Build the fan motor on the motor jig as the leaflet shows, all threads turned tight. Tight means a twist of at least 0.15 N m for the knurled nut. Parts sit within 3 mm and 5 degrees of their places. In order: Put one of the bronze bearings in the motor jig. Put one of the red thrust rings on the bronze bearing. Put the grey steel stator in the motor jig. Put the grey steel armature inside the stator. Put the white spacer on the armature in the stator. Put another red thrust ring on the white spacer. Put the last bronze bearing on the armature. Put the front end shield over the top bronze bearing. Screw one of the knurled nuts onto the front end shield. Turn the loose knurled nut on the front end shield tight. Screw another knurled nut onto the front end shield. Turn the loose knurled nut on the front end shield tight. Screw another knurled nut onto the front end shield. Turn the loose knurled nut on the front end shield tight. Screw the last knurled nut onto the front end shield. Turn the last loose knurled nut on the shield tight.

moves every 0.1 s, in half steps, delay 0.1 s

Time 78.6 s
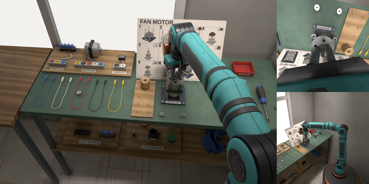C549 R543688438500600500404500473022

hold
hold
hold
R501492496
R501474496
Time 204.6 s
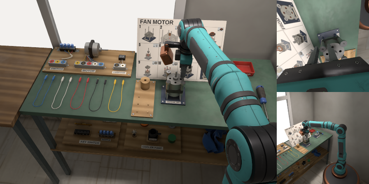C549 R552687444500600500496500400029

R500498498500346500500
R501498496500346500500
R501498498500346500500
R500498497500362500470
R500496497500438500500
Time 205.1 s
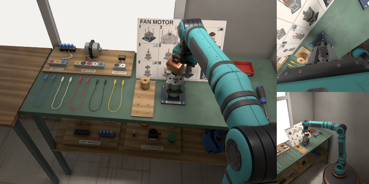C549 R552688444500600500584500445029

R501496497500528500500
R501496497500602500500
R501496497500638500500
R501496497500652500500
R500496497500654500500
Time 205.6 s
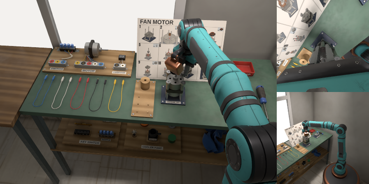C549 R552688444500600500564500423018

R499496497500656500500
R501496498500656500500
R500496498500656500500
R500496498500656500500
R501496498500656500500
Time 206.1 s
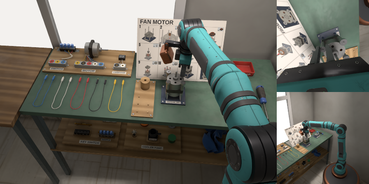C549 R552688444500600500476500403018

R501496497500656500500
R500496497500656500500
R500496497500656500500
R501496498500656500500
R501496498500656500500
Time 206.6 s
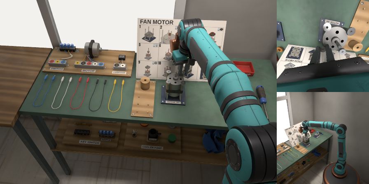C549 R552688444500600500402500482018

R500496498500656500500
R502496498500656500500
R501496497500656500500
R501496497500656500500
R500496497500656500500
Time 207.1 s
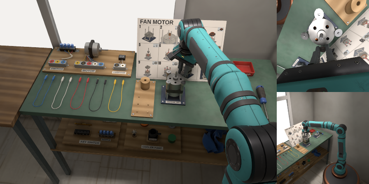C549 R552688444500600500435500576018

R501496498500648500500
R501496498500610500500
hold
hold
hold
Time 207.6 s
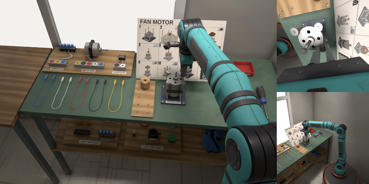C549 R552688444500600500507500600018

hold
R502496498500502500500
hold
hold
R502496498500454500511
R502496498500406500500
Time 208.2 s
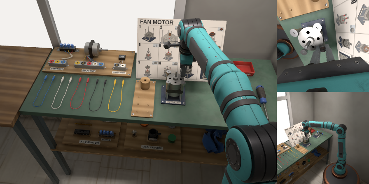C549 R552688444500600500510500600018

R500496498502366500500
R500496498502352500500
R499496496502346501500
R500496496500344500500
R500498497500344500500
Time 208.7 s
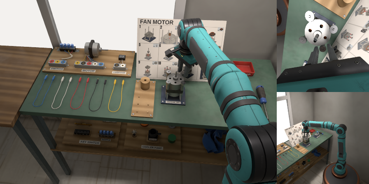C549 R552687445500600500438500578029

R500498497500344500500
R501498497500344500500
R501498498500344500500
R502496498500344500500
R500498498500344502500
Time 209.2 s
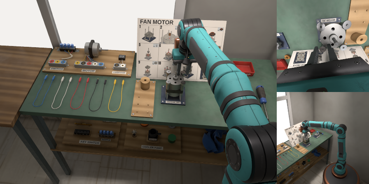C549 R552687444500600500401500485029

R501496498499344502500
R501498498500344500500
R500496497500344500500
R501498497500344500500
R501496497500344500500
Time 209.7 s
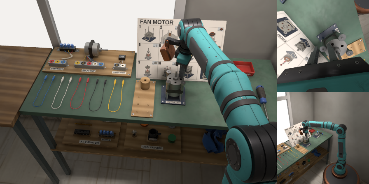C549 R552688445500600500464500407029

R502498498500344502500
R502498498500344500500
R501498496500344500500
R499496497500344500500
R500496497500360500471
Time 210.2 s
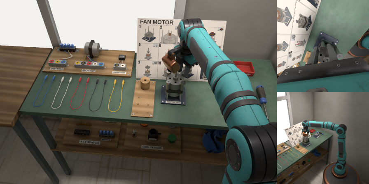C549 R552688445500600500563500422029

R500496497500438500500
R501498497500528500500
R501498497500602500500
R501498497500638500500
R501498497500652500500
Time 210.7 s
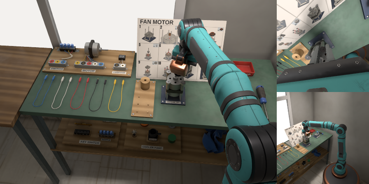C549 R552687444500600500588500453020

R500498497500654500500
R501498498500656500500
R501498498500656500500
R500498498500656500500
R500498498500656500500
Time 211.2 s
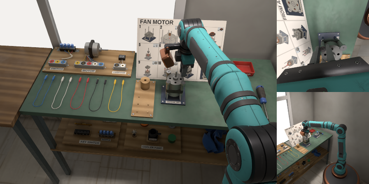C549 R552687444500600500497500400020

R501498498500656500500
R501498497500656500500
R500498497500656500500
R500498497500656500500
R501498498500656500500
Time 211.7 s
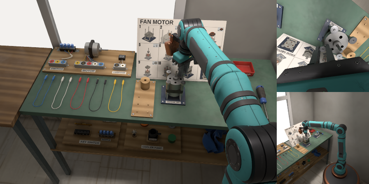C549 R552687444500600500417500444020

R501498498500656500500
R500498498500656500500
R502496498500656500500
R501496497500656500500
R501496497500656500500
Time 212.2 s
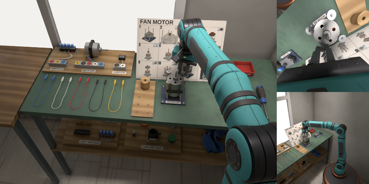C549 R552688444500600500415500553020

R500496497500656500500
R501496498500648500500
R501496498500610500500
hold
hold
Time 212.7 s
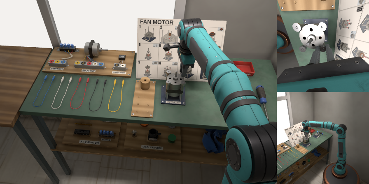C549 R552688444500600500498500600020

hold
hold
hold
R500496498500454500510
R500496498502408500500
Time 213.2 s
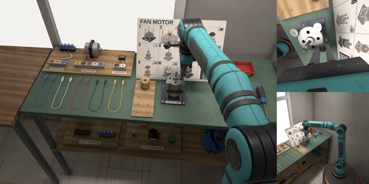C549 R552688444500600500509500600020

R500498498500368500500
R500498496500352500500
R501498496500346500500
R502496496502344501500
R502496497502344501500
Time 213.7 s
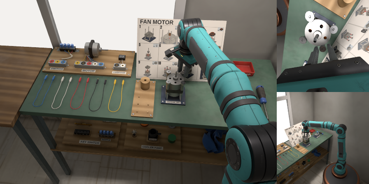C549 R552688445500600500438501578030

R500496497501344502500
R501498497500344500500
R499498498500344500500
R500498498500344500500
R500498498500344500500
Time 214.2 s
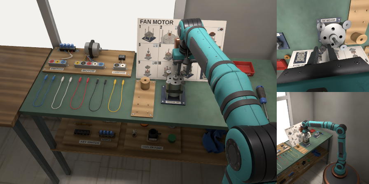C549 R552687444500600500401500485030

R501498498500344500500
R502496497500344500500
R501496496500344500500
R501496497501344502500
R501498497501344502500
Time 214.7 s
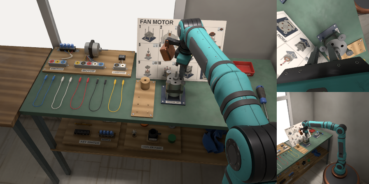C549 R552687444500600500464500407030

R502498498500344500500
R500498498500344500500
R501496498500344500500
R501498498500344500500
R501498498500360500470
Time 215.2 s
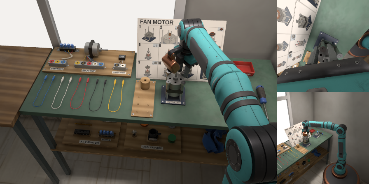C549 R552687444500600500563500422030

R500498497500438500500
R501496497499528498500
R501496497499602498500
R501496497500638500500
R501496497500652500500
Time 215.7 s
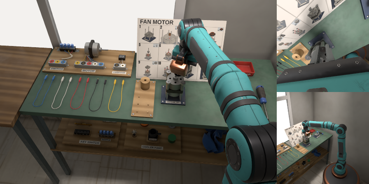C549 R552688445500600500584500446018

R500496497500654500500
R499496497500656500500
R501496498500656500500
R500496498500656500500
R500496498500656500500
